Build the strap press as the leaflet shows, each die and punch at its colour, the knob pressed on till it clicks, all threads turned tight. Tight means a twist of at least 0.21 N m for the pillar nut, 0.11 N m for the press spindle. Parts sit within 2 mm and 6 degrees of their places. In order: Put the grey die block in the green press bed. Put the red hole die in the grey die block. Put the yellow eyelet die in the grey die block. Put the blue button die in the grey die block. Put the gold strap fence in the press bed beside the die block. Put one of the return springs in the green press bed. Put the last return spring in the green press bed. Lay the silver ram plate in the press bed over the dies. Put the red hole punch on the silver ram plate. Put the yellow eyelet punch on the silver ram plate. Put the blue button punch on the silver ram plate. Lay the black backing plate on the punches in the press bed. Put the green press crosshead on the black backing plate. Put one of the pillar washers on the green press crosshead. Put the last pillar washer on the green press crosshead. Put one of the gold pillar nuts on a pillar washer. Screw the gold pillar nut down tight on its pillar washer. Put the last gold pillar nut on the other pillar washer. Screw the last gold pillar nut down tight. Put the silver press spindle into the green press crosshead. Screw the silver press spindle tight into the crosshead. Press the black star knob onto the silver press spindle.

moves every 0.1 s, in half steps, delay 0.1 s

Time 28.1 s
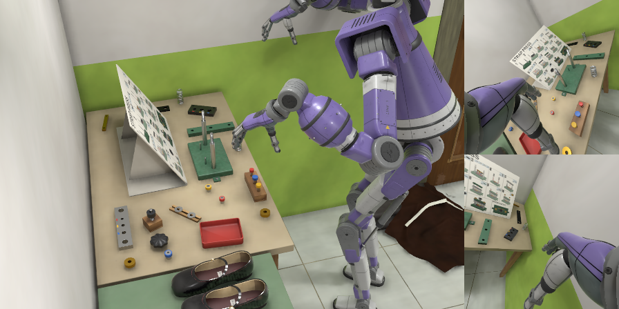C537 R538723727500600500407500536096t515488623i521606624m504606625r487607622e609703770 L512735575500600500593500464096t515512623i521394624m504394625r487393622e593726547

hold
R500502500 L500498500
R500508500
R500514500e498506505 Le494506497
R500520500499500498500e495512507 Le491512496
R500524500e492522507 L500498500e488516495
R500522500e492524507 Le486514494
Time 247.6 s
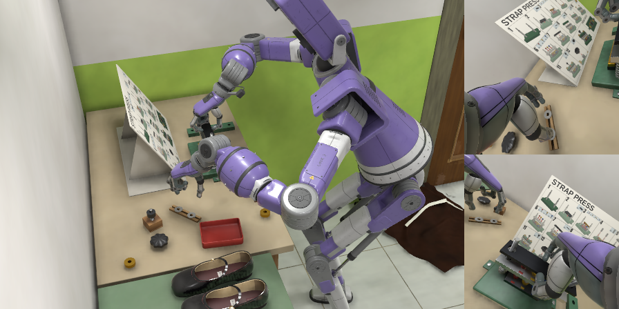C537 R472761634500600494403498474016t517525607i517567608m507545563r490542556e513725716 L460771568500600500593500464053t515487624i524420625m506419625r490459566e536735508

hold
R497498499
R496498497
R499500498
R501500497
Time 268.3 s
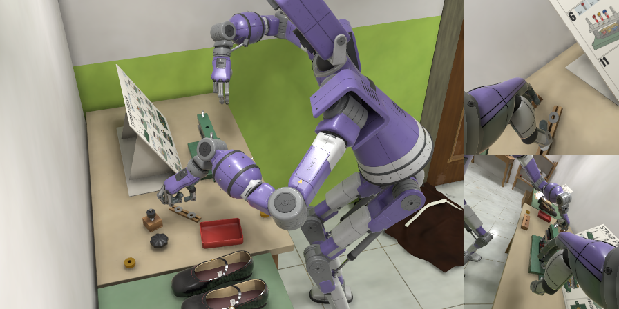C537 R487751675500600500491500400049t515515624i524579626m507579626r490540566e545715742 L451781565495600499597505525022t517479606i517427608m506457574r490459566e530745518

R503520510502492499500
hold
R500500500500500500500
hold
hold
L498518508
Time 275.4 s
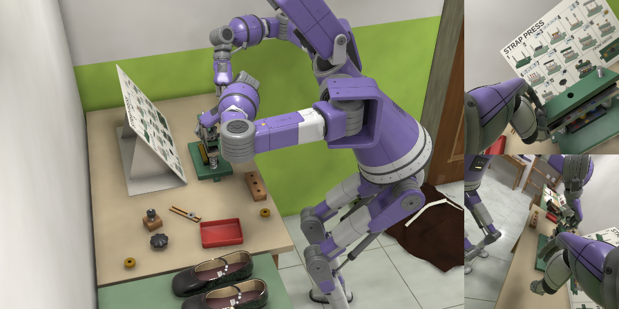C537 R488756677500600500499500400049t515515624i524579626m507579626r490540566e546716742 L476757615496600499597504525012t517472606i518436608m506456566r490458559e499710547

Lt500501500i500499500
L500500500t500502500i500498500
Lt500503500i500497500
Lt499507500i499492500m500501503r500501503
Lt500505500i499492500m500501505r500501505
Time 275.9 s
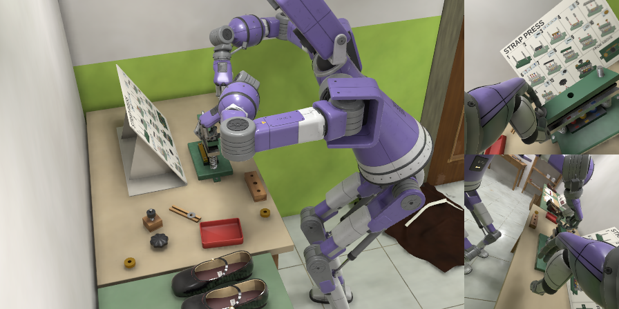C537 R488756677500600500499500400049t515515624i524579626m507579626r490540566e546716742 L476757615496600499597504525015t517475607i518434608m506456566r490458559e499709547

Lm500500506r500501505
Lm500500505r500501504
hold
hold
Lm500500501r500500501e500486500
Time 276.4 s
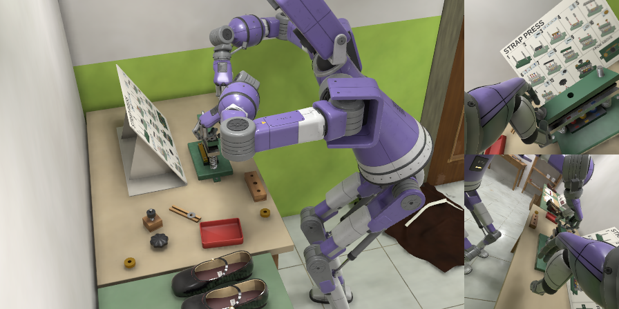C537 R488756677500600500499500400049t515515624i524579626m507579626r490540566e546716742 L476757615496600499597504525023t517479607i517427608m506457574r490460565e499709547

L500488496e503464496
L498464488500498500500e507446492
L491456466500494500500e515452474
L485466438500492500500e527472449
L480488416500490500500e537494425
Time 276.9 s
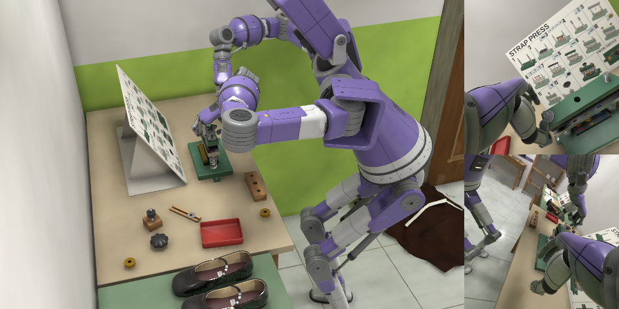C537 R488756677500600500499500400049t515515624i524579626m507579626r490540566e545716742 L475752612496600499596504527023t517479607i517427608m506457574r490460566e500700544

L478508405500488500500e543508420
Re500494500 L478524405500486500500e543518427
L477532406500486500500e547524431
L477540408498488501500e548526438
L479548411498488501500
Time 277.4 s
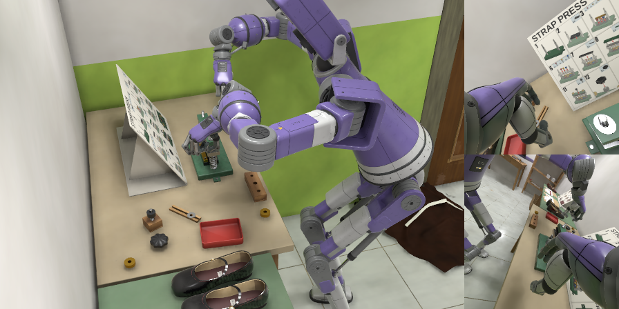C537 R488756677500600500499500400049t515515624i524579626m507579626r490540566e545716742 L469755585496600499592504538023t517479607i517427608m506457574r490460566e514704521

L480552413500488500500
L481562415500490500500
L483566425499490503500
L484572436499490503500
L489566454
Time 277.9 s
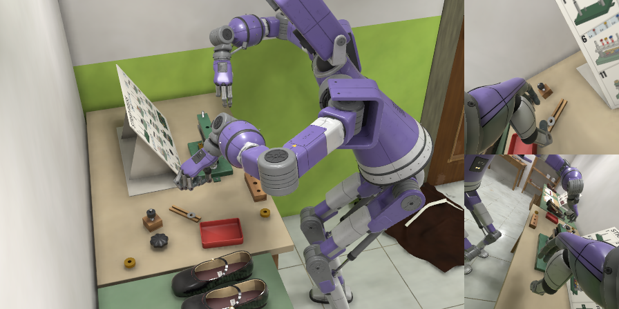C537 R488756677500600500499500400049t515515624i524579626m507579626r490540566e546716742 L464769565496600498588505546023t517479607i517427608m506457574r490460566e523711512

L495552473500496500500
L499532489
L499514498
hold
hold
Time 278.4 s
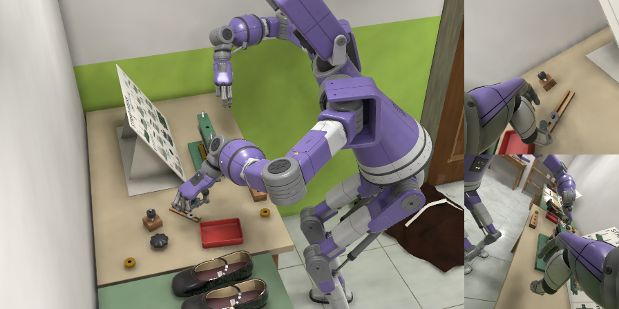C537 R488756677500600500499500400049t515515624i524579626m507579626r490540566e546716742 L462781558496600498587505549023t517479607i517427608m506457574r490460566e526716510

hold
hold
L495518507
L491536514
L492538511e484510513
L496528505t500497500i500503500
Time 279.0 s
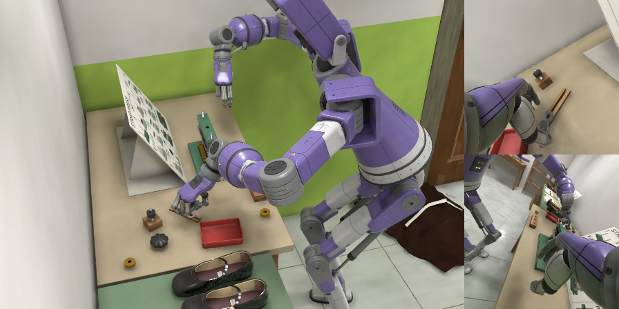C537 R488756677500600500499500400049t515515624i524579626m507579626r490540566e546716742 L461786560496600497587505549023t517479607i517427608m506457574r490460566e524718511

L498522501t500495500i500505500
L500520500i500505500
L500512500i501505500
Li501505500
Lt501499500i501505500
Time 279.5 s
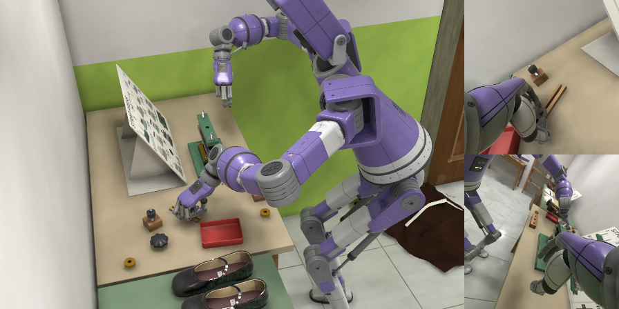C537 R488756677500600500499500400049t515515624i524579626m507579626r490540566e546716742 L461790560496600498587505549014t517474607i518434608m506457574r490460566e523719513

Lt501498500i501505500
Lt500497500i500506500
Lt500496500i500501500
Lt500499499i500502499
Lt500497498i501504497m500500498r500500498
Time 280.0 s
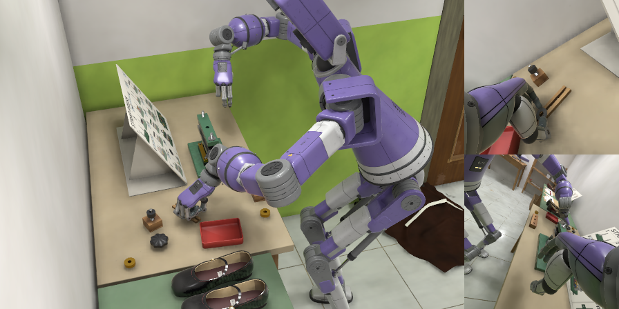C537 R488756677500600500499500400049t515515624i524579626m507579626r490540566e546716742 L461790560496600498587505549010t517472607i518437609m506457574r490460566e523719513

Lt500495497i501507496m500500497r500500497
Lm500500497
Lm500500497r500500497
Lm500500497r500500497
L498498501m500500497
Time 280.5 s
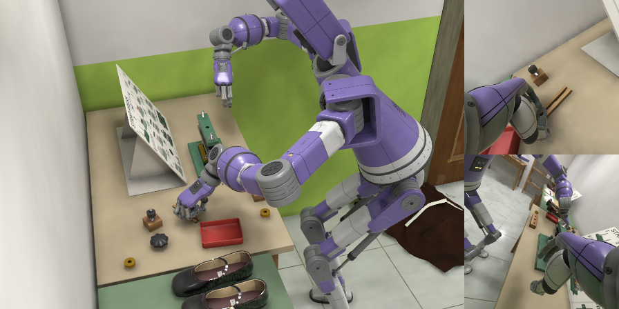C537 R488756677500600500499500400049t515515624i524579626m507579626r490540566e546715742 L461790560496600498587505549010t518471607i518437608m506456570r490460562e523719513

L498488501m500500497r500500497
L499472503500502500500
L501446511m500500497r500499497
L502422521500504500500
L503414539500508500500m500500497r500499498e488464507
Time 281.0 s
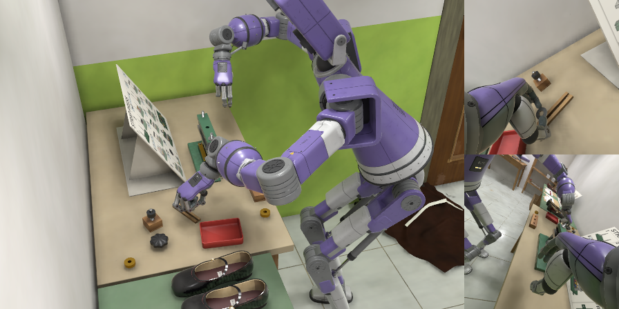C537 R488756677500600500499500400049t515515624i524579626m507579626r490540566e546716742 L461779563496600498588505548010t518471607i518437608m506456566r490459558e523716512

L504416557500510500500e473460521
L504422575500512500500e462466532
L504432584500514500500m500499499r500499499e457472542
L506442592499516498500e451474552
L506448595499516498500e450472559
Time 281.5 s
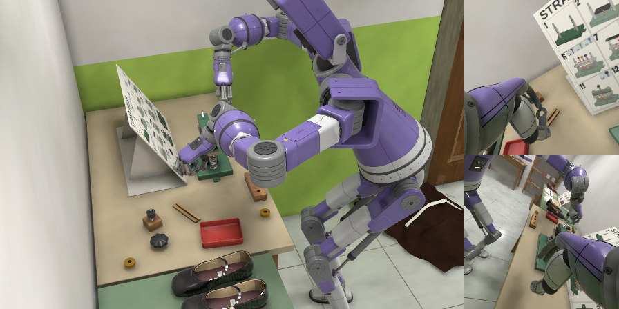C537 R488756677500600500499500400049t515515624i524579626m507579626r490540566e546715742 L462760583495600498593505537010t518471607i518437608m506456563r490458556e513707522

L507456596500516500500e454474561
L507460601500516500500e454474570
L505466602500518500500
L507470605502518499500
L507474605502518499500
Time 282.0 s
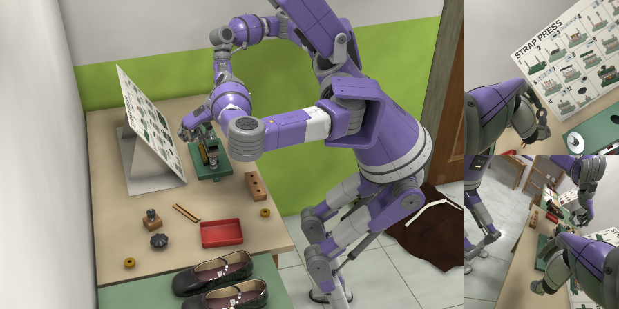C537 R488756677500600500499500400049t515515624i524579626m507579626r490540566e546715742 L464749610495600499597505522010t518471607i518437608m506455563r490458556e502701541

L507478605500518500500e469484582
L506482608501518502500e474486587
L509488609500518500500e479490588
L507496605500518500500e486494583
L507508598501518502500e490504578
